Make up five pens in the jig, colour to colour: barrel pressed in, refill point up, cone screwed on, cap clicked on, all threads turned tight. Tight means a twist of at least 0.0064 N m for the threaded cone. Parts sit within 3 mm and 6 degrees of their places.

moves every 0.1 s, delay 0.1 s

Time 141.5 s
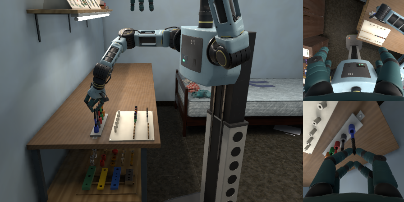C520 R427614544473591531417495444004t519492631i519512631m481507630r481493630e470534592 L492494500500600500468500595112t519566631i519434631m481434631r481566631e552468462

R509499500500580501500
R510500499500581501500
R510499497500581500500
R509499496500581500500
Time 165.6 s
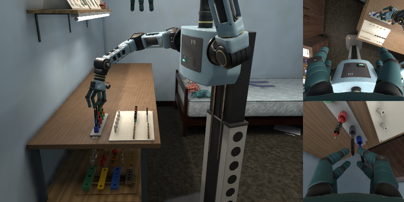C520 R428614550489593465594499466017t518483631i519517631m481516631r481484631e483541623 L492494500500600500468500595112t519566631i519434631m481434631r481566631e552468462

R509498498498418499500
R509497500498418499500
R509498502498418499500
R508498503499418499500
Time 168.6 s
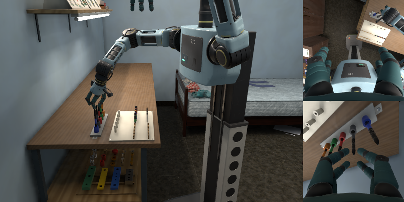C520 R426614555467592521447500415016t518484631i519516631m481516631r481484631e474534608 L492494500500600500468500595112t519566631i519434631m481434631r481566631e553468462

R501500499t500505500
Rt500505500i500494500m500496500r500505500
Rt500505500i500494500m500496500r500505500
Rt500501500i500499500m500496500r500505500
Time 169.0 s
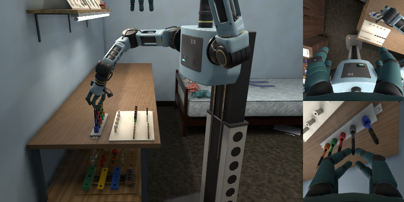C520 R426614555467592521447500416005t518489632i519510632m481511631r481490631e474534608 L492494500500600500468500595112t519566631i519434631m481434631r481566631e553468462

R501499500m500496500r500505500
Rt500500499m500496500r500505500
Rm500496500
Rt500503499i500496498m500499499r500502499
Rt500505498i500493497m500496498r500504497
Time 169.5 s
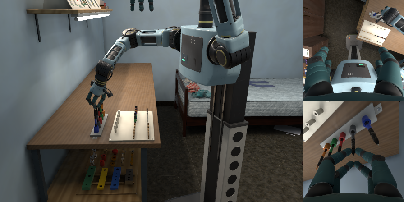C520 R426614555467592521447500416006t518489631i519511632m481508631r481494632e474534608 L492494500500600500468500595112t519566631i519434631m481434631r481566631e553468462

hold
R502499500500507501500t500504499r500504498
R502499501500521501500
R504499502500540501500e492503478
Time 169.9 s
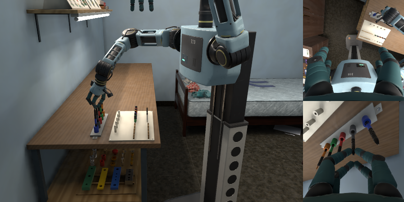C520 R426614555467592522444500417004t518490631i519510631m481508631r481494630e474534607 L492494500500600500468500595112t519566631i519434631m481434631r481566631e553468462

R505499503500558501500e490507469
R507499502501570501500e490510464
R508499501501577501500e491511463
R509500499501580501500
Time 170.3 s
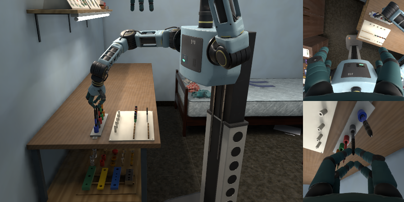C520 R427614557484592537408499462004t518490631i519510631m481508631r481494631e471536598 L492494500500600500468500595112t519566631i519434631m481434631r481566631e552468462

R510499498501581501500
R510499497501581501500
R509499496501581501500
R507500494501581501500
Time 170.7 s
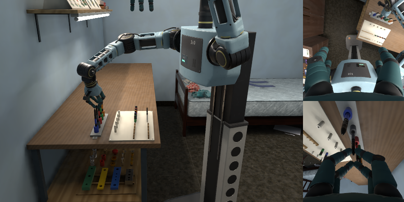C520 R430614557517591537410498544004t518490631i519510631m481508631r481494631e470540590 L492494500500600500468500595112t519566631i519434631m481434631r481566631e552469462

R506500494501581501500
R505499493501581501500
R503499493501581501500
R501499493500581501500
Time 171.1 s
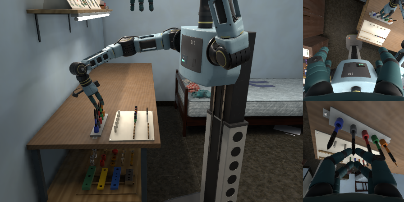C520 R432614554538592513474497597004t518490631i519510631m481508631r481494631e471544593 L492494500500600500468500595112t519566631i519434631m481434631r481566631e553469462

R499499493500582501500
R498499493500582501500
R497499494500582501500e519497550
R496499495500582501500e521492549
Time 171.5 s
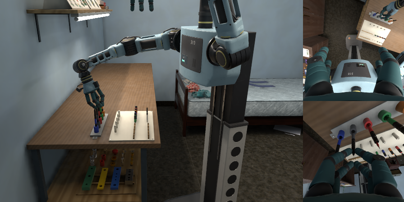C520 R432615551533592480556497583004t518490631i519510631m481508631r481494631e475544607 L492494500500600500468500595112t519566631i519434631m481434631r481566631e552468462

R495499496500582501500
R495499497499582501500
R495499499499582501500
R495499500498582501500
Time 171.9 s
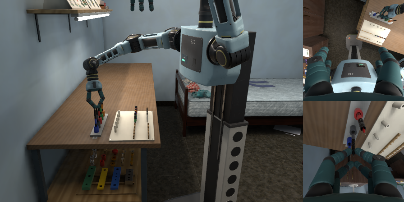C520 R429615550505593464599499511004t518490631i519510631m481508631r481494631e481541621 L492494500500600500468500595112t519566631i519434631m481434631r481566631e553468462

R495499501498581501500
R496499502498581501500
R497499503498582501500
R497498504499577502500
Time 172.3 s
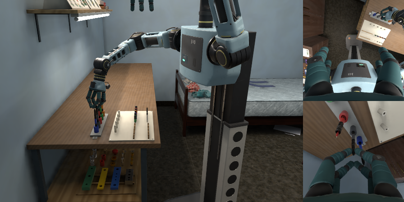C520 R427615551475593472574500433004t518490631i519510631m481508631r481494631e484540624 L492494500500600500468500595112t519566631i519434631m481434631r481566631e552468462

R498498504499569502500e488503483
R498498503500552503500
R499498502500533502500
hold
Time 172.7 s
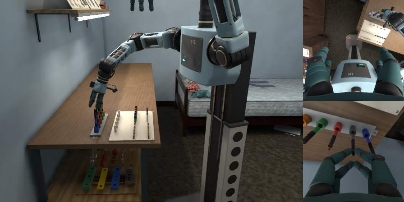C520 R425615553462592494515500401003t518490631i519509631m481508631r481494631e481541620 L492494500500600500468500595112t519566631i519434631m481434631r481566631e552468462

hold
R501499500
hold
hold
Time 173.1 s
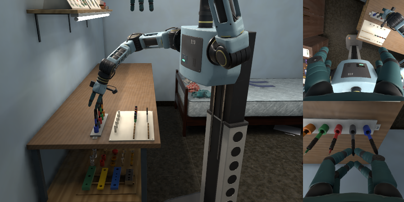C520 R425614553461592498505500400003t518490631i519509631m481508631r481494631e480541619 L492494500500600500468500595112t519566631i519434631m481434631r481566631e552468462

Rt500502499i500498499m500498499r500502499
R501496499500498500500t500499500i500501500m500499500r500499500
R501488498500488501500t500498500i500502500m500502500r500498500
R503478498500476501500t500496500i500504500m500505500r500496500
R512471501500458501500t500494500i500506500m500507500r500492500
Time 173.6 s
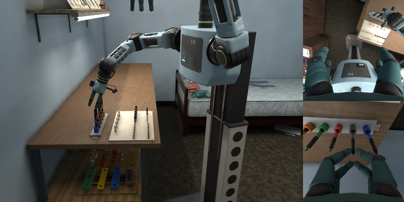C520 R425612553461592494514500401007t518488631i519511631m481509631r481492631e481540621 L492494500500600500468500595112t519566631i519434631m481434631r481566631e552468462

R524471506500444501500t500496500i500504500
R542481517499433501500i500503500
R559494526499428501500m500502500r500497500
R571505533499425501500
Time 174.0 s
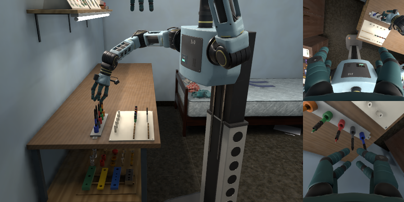C520 R435606556471592472570500428015t518484631i519515631m481515631r481485631e492537633 L492494500500600500468500595112t519566631i519434631m481434631r481566631e552468462

R578510537499425500500
R581512539499424500500
R582513540499424499500
R582513542499424499500
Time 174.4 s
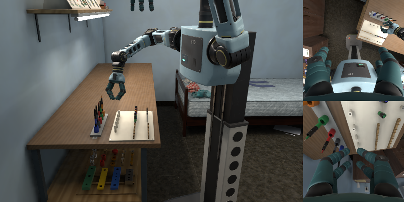C520 R459609568498592460600501498015t518484631i519516631m481515631r481485631e508535644 L492494500500600500468500595112t519566631i519434631m481434631r481566631e552468462

R581514543500424499500
R578519543500425498500
R574525541500426498500
R565534536500429498500
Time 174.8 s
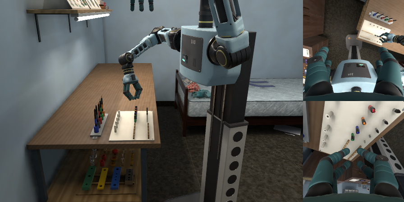C520 R483615581527592471572501569015t518484631i519516631m481515631r481485631e517533648 L492494500500600500468500595112t519566631i519434631m481434631r481566631e552468462

R555543531501432498500
R542549523501440498500
R530551516501450499500
R518544509500467499500
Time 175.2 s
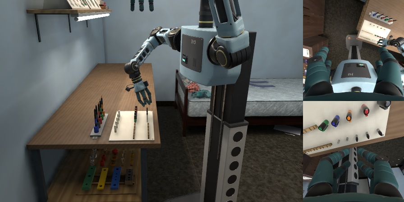C520 R497628590540591494514500599015t518484631i519516631m481515631r481485631e512536646 L492494500500600500468500595112t519566631i519434631m481434631r481566631e552468462

R510535504500481500500
R505525501e484509492
R503517500e489505494
R501511500e492502496
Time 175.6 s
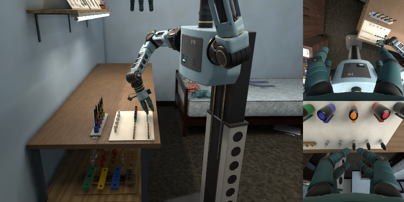C520 R499638591541591500498500600015t518484631i519516631m481515631r481485631e506540643 L492494500500600500468500595112t519566631i519434631m481434631r481566631e552468462

R501506500
hold
hold
hold
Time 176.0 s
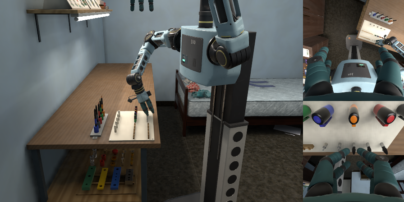C520 R499640591541591501498500600015t518484631i519516631m481515631r481485631e505540642 L492494500500600500468500595112t519566631i519434631m481434631r481566631e552468462

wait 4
Rt500506500i500495500m500496500r500504500
hold
Rt500506500i500495500m500496500r500504500
Rt500506500i500495500m500496500r500504500
Rt500501500i500499500m500496500r500504500
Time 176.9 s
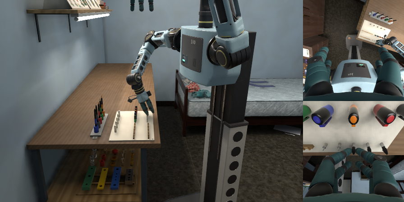C520 R499640591541591501498500600006t518490632i519512631m481512631r481488631e505540642 L492494500500600500468500595112t519566631i519434631m481434631r481566631e552468462

Rm500496500r500504500
R500500500i500500499m500496500r500505500
Rm500496500
Rt500504498i500495498m500498499r500502499
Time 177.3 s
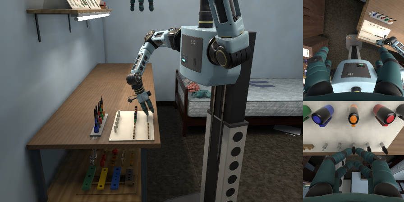C520 R499640591541591501498500600006t518490632i519512631m481508631r481493631e505540642 L492494500500600500468500595112t519566631i519434631m481434631r481566631e552468462

Rt500506498i500493498m500497498r500503498
R501493499m500496498
R502483499
R500469499500492500500
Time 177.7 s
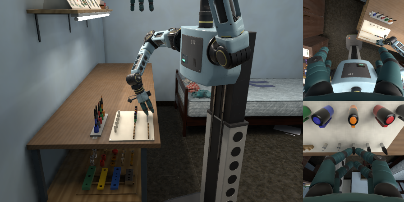C520 R499639591541591501498500600004t518491631i519511631m481507630r481493630e506540643 L492494500500600500468500595112t519566631i519434631m481434631r481566631e552468462

R498457500500477500500i500493498
R486451497500461500500
R467451493501447500500
R448455486501439500500
